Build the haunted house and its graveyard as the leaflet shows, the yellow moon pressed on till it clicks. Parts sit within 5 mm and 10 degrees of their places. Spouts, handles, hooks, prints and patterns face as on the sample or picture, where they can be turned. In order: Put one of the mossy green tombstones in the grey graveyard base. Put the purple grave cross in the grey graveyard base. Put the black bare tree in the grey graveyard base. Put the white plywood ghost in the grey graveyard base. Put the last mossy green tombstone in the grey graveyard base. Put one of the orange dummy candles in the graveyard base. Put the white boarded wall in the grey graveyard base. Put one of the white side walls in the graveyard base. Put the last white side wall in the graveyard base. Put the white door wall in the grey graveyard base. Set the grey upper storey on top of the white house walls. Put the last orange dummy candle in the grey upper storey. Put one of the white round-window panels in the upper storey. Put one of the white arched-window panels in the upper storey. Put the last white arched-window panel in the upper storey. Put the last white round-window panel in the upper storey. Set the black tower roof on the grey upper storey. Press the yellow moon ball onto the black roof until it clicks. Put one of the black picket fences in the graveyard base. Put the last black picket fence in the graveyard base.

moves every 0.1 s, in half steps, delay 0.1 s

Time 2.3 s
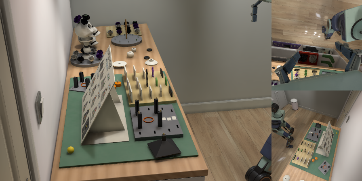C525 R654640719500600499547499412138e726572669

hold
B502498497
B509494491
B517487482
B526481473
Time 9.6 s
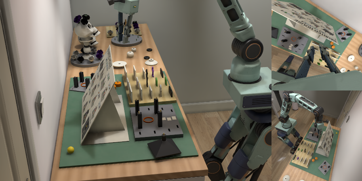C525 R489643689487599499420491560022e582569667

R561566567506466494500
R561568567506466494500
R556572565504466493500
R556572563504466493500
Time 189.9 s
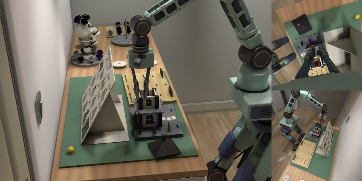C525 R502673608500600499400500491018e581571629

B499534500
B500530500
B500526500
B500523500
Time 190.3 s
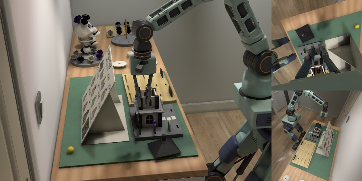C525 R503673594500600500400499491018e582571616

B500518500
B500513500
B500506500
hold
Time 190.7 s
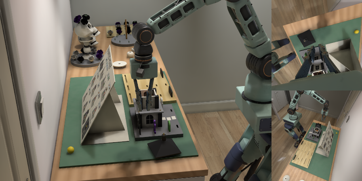C525 R504673587500600500400500491018e583571610

hold
hold
hold
R506494500500498500500
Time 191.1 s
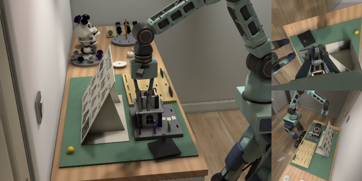C525 R504673587500600499400500491018e583571610

R514492497500496500500
R531508494500492500500
R545532491500490500524
R552552489500486500500
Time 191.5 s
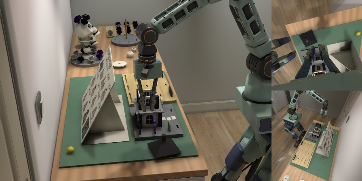C525 R510675586499600499401499486018e586569611

R555564489501484499500
R549568492501486499500
R538564492500488500500
R523546497500492500500
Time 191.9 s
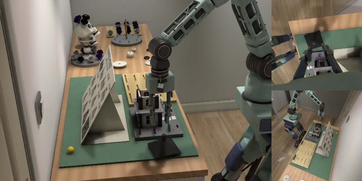C525 R520689584500600500403500475042e587569610

R510530498
R503514500
hold
hold
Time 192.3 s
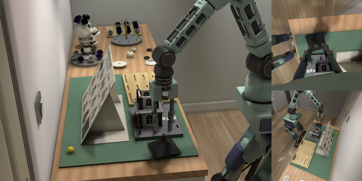C525 R522693583500600500404500474042e586569609

hold
R500510500
R501522501
R503538503501498499500
R503546503
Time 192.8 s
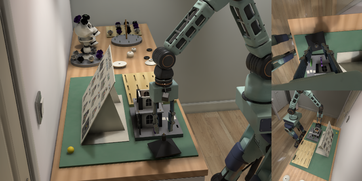C525 R522698584500600500404500473042e584571608

R500542500
R500528500500500500460
R500516500499500501460
R500506500499500501461
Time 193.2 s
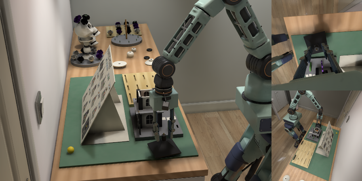C525 R522704584501600501404501473034e580573607

hold
hold
R500488500
R501472501
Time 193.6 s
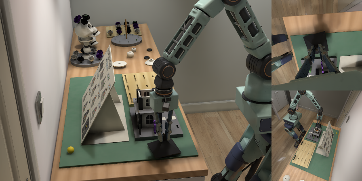C525 R522704584500600500404500473016e581573607

R500446506500502500500
R497426514
R492412528501504499500
R488410541501506499500
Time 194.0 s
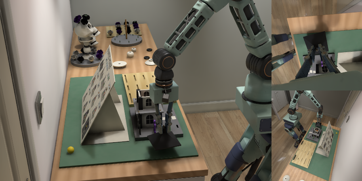C525 R521689587500600500403500475016e589568611

R484416554500508500500
R481422565500508500500
R482430574501506499500
R479436580501506499500
